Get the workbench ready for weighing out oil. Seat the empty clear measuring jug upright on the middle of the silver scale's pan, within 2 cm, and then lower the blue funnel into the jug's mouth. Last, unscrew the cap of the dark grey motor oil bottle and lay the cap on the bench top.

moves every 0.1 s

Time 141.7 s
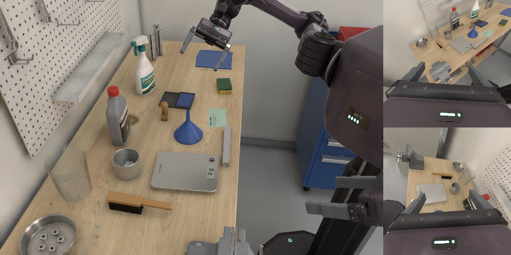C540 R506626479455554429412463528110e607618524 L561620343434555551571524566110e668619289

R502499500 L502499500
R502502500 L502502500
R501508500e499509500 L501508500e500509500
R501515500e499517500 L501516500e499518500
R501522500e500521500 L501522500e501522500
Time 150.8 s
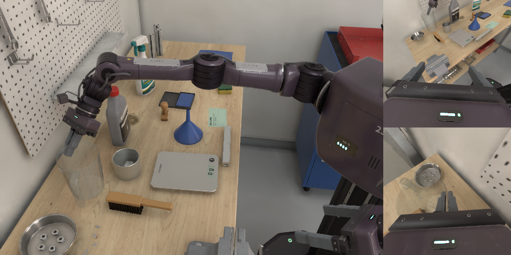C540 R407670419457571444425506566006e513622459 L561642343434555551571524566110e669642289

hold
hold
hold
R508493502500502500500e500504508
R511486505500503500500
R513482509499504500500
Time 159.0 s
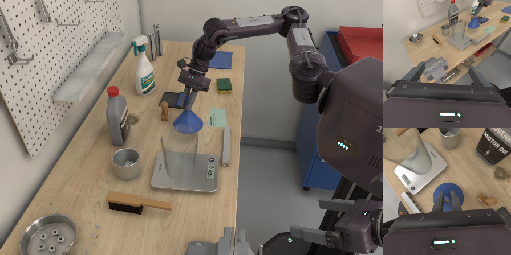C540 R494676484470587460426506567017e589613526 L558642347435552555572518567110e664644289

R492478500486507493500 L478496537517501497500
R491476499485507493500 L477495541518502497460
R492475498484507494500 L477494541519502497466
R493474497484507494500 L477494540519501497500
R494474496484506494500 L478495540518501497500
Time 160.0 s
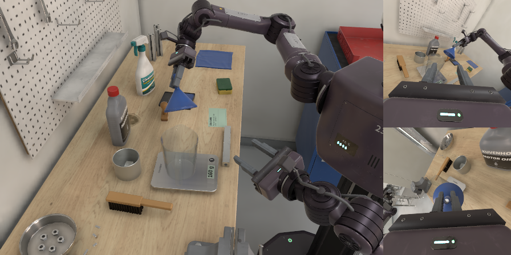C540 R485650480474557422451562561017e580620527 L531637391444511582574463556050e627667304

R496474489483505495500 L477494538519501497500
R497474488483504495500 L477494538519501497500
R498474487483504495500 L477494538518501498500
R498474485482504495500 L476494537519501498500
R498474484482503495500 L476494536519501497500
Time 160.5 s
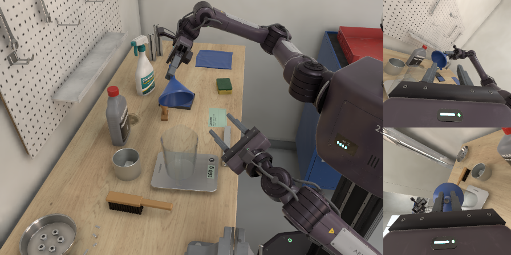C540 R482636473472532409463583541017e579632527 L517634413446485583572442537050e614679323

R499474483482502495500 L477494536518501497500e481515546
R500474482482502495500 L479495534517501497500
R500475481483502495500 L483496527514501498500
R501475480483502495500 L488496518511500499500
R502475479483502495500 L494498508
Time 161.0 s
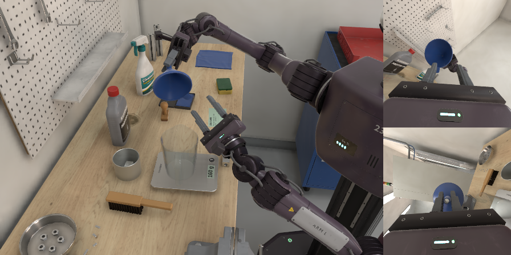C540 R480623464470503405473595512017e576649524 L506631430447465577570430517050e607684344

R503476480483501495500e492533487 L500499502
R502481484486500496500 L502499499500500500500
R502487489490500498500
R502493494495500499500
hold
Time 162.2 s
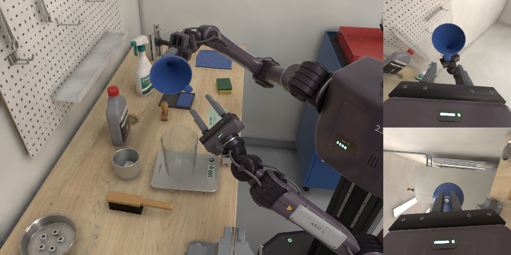C540 R480614456469485406479597491017e574661519 L506631430447464577569430516050e607684344

hold
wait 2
Le497496496
Le494489484
Le492482476
Le491479475
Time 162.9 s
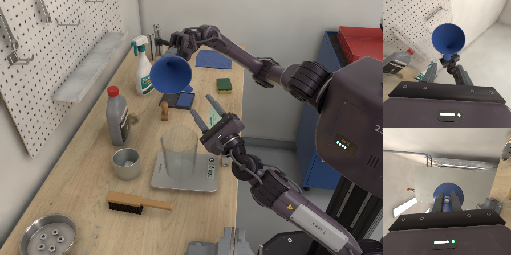C540 R480614456469485406479597491017e574661519 L506631430447464577569430516050e605680338

Le490477477
L502499500e490475479
L500497502500500500494e489477487
L495495508501500500500e488486502
L492493514
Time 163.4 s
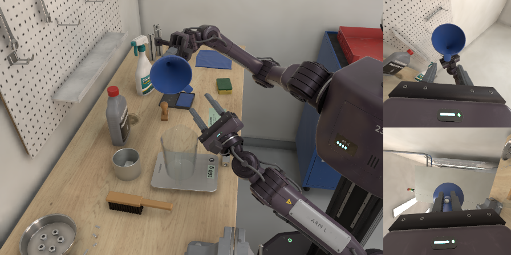C540 R481614456469485406479597491017e574661519 L505630431447464576569430515050e600669330

L490491518501499500500
L490490517e485489516
L491491515
L494493511
L498496505
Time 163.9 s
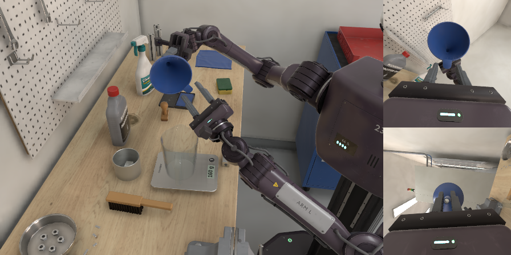C540 R480614456469485406479597491017e574661519 L499626440446463576569429515044e593665337

hold
hold
L502499500500500500460
L502499500500500500460
L502499500500500500460
hold
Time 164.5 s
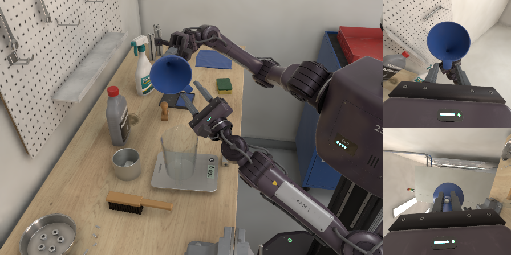C540 R480614456469485406479597491017e574661519 L499626441446463576569429515034e593664338

L502499499501500500460
L502499499501500500473
R502498500
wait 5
R502499500500500500535
hold
hold
hold
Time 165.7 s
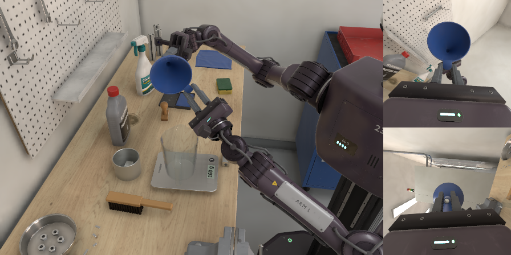C540 R480614456469485406479597491017e574661519 L498626440446463575569429515021e593665338

hold
hold
hold
hold
R503500504
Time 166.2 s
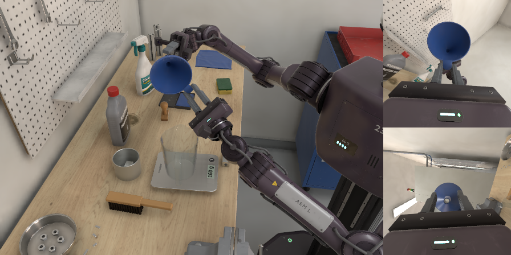C540 R480614456469485406479597491052e574661519 L499626440446463575569429515021e593665338

R507501515
R511503529
R515506541
R511507540501501503540 L502498499498500500500
R495508525505502510540 L501495495494502500500
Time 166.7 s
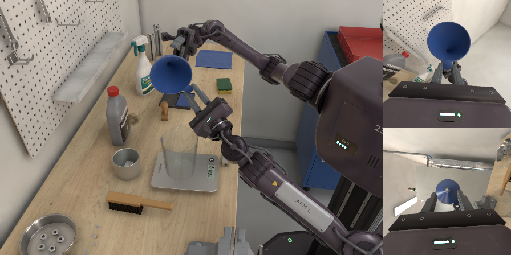C540 R485617472468485407477597492052e581658522 L499626440446464576569429516021e593664337

R480507508509502515540 L500493489490503499500
R473507497510502516540e479478505 L498493485487504498500
R472506494509502516531 L499493484484505498500
R472505494509503516500 L501493485482505498500
R473506495509503516500 L503495488482505499500
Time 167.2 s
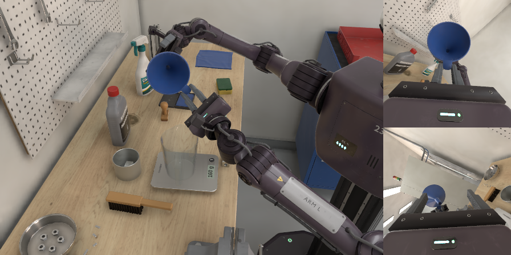C540 R471621473468492406450586509100e573647524 L497623433451487586569433528021e591648327

R474506495509503516500 L504498489482505499500
R473506495509503516500 L504500490482504499500
R472505494509503516500 L504501490482503500500
R472505494509504516500 L505502492481503500500
R472505495509504516500 L506504492481502500500
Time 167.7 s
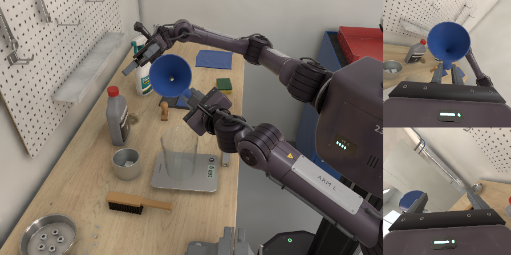C540 R454625470465498407428564526100e562638523 L499623428458518589571445545021e590627323

R473505495509503516500 L507505493482502500500
R472505495510503516500 L507505494482502500500
R472505495510503516500 L507506494481502500500
R472505495509503516500 L507507494481502500500
R472505495509503516500 L507508495482501500500
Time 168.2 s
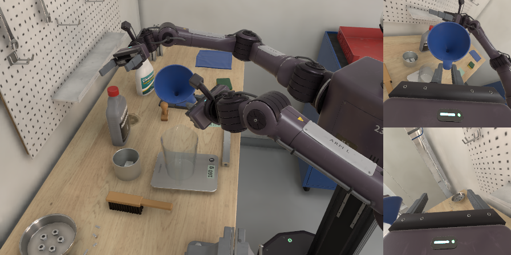C540 R438629468460503408414534539100e550631518 L501627424461548579573463558021e591609327

R472504495509503516500 L508509495482501500500
R475506498510503515500 L509509496481501500500
R480513507512503513500 L508509495481500500500
R489521517513501509500 L509509496482500500500
R503526527513500502500e479490481 L509508497484501501500
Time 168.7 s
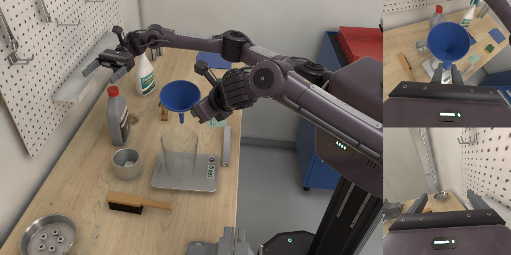C540 R425636470455512411411503545100e538628509 L505633422462572558573485567021e593594336

R514528531512499497500e481485480 L507507497485501501500
R519527535512498496500e481482478 L507506497488500500500
R520527536513498495500 L506504497490500500500
R517521531511499495500 L504503497494500500500
R514516522508499496500
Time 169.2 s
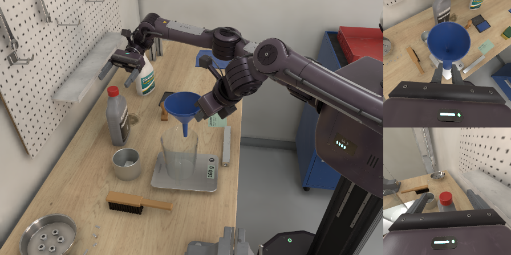C540 R432651489459533415410500544100e531621501 L507636421462582542574500567021e595587344

R510510511505499498500
L502499500
hold
R504499499
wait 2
R504498499
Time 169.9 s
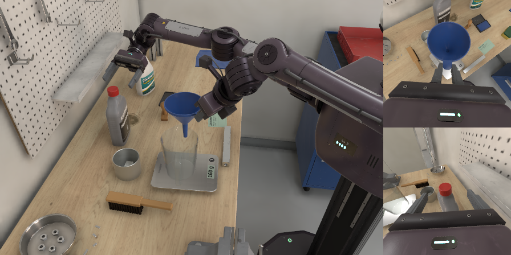C540 R434654492460538417410500543100e530620500 L507636421462582542574500568021e595587344

R505498499
hold
R505498499
hold
hold
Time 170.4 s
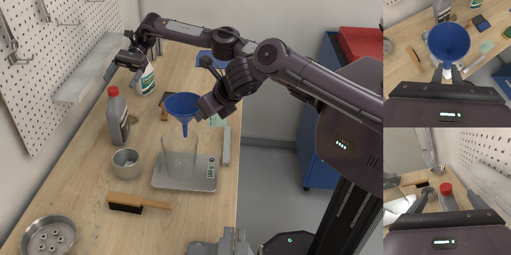C540 R434654492460538417410500543100e530620500 L507636421462582542574500568021e595587344

L500510502
L497523505
L494536508
L493543508
L495544507
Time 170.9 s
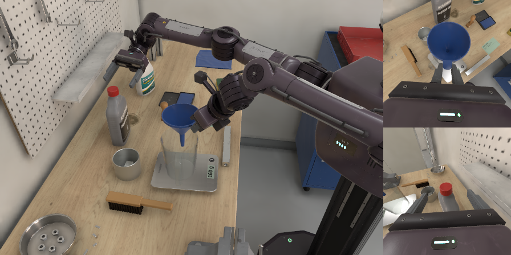C540 R434654492460538417410500543100e530620500 L504651424462582542574500567021e590594345

L498539503501499501500
L502533501
L503526499
R504498498 L502518499
L501512500500500500523
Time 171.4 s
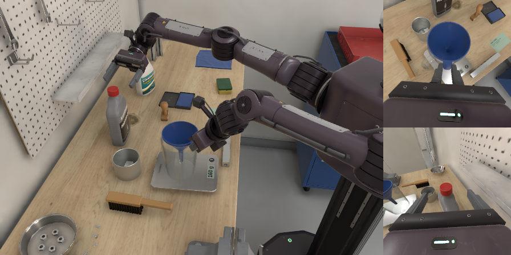C540 R434654492460538417410500543100e530620500 L503668425461582543573499568021e587603344

L502506500
hold
hold
hold
hold
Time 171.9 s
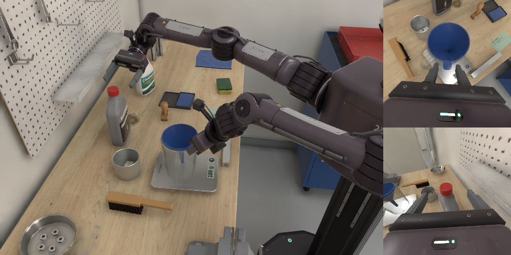C540 R434654492460538417410500543100e530620500 L503669425461582543573499568044e586603344

hold
hold
L507489495
L513477488499501500520
L519468480497503499500
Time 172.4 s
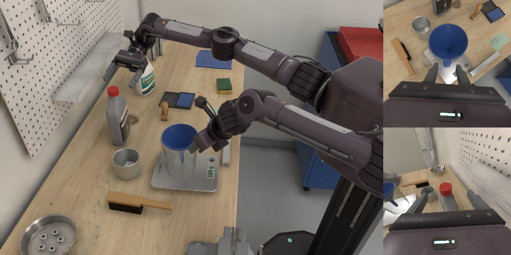C540 R434654492460538417410500543100e530620500 L505665422461582542574500568044e588600341

R504499498 L524463475495506497500
R503507498503498499500 L527463472491509495500
R502516498507497497500 L528465471488512494500
R502524497509496496500 L528467470487513494500
R501528496511495496500e489508486 L528466469488513494500
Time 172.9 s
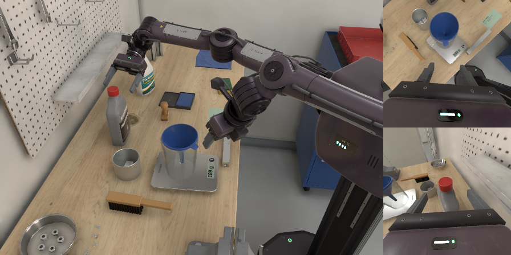C540 R434661491465546418408500539100e528621498 L518646407475591533584504554064e599584338

R501529496512494496500e488510483 L528465469488513493500
R502530496511495496494e490512485 L528465468487513493500
R502531496510495497500e494512491 L528466468487513494500
R502532496509496497500e495513493 L529466469487513494500
R502530495506498498500 L528466469487513493500
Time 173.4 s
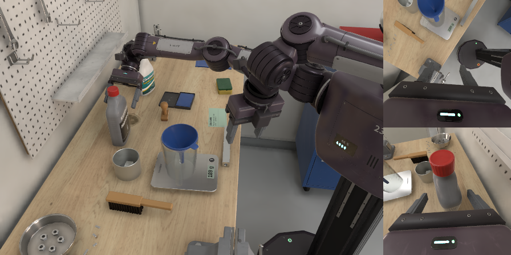C540 R433679489477564426404500529099e523626491 L533627390491599515595504531064e613568350

R502527494 L526468471488512494500
R502523495501500500500 L521473476491510495500
R502518495 L516481482493507496500
R502510496 L509490489
hold
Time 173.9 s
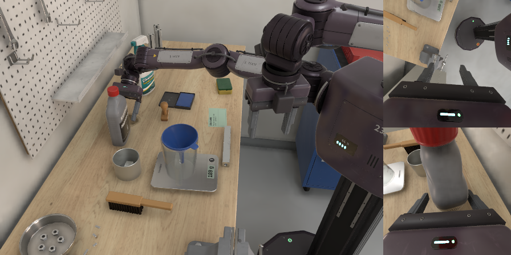C540 R432691488479566428404500529094e523632491 L542615379500600501599500515064e623561367

L502500498
R504497498500500501460
R504498499500500500460
R504498499500500500460
hold
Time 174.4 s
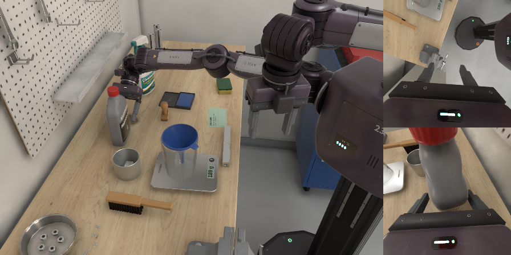C540 R432691487479566428404500529094e523632491 L542615379500600500599500515064e623561367

hold
R504498499500500500460
R504497499500500500460
R504498498500500500490
R504496498500500501490 L502499500500503500500
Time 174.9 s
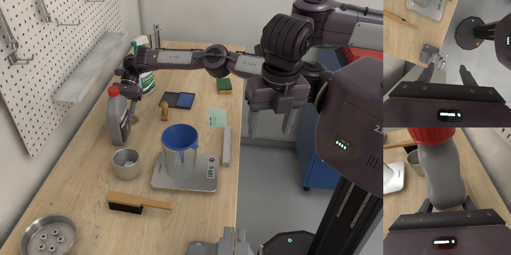C540 R432691488479566428404500529061e523632491 L541615379500600500599500515064e623561367

R504486498500500501490 L502499500500514500500
R503475498 L502500499500526500500
R504467497 L504499499500532501500
R506467498 L505499499500531501500
R507478498 L505499499500519501500
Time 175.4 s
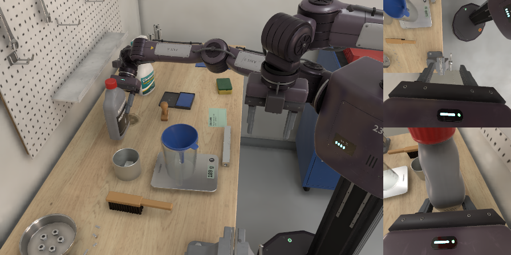C540 R432681488479566428404500529060e523626490 L541615379500600500596500471064e627559366

L503499500500506500500
R504497499
L501500500
hold
R505494498499500501490
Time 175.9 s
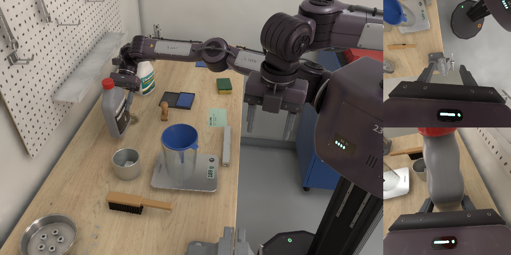C540 R432680488479566428404500529057e523626490 L541615379501600500594499466064e627559366

R506494498499500501490
R506495498499500500490
R505496499499500500490
hold
hold
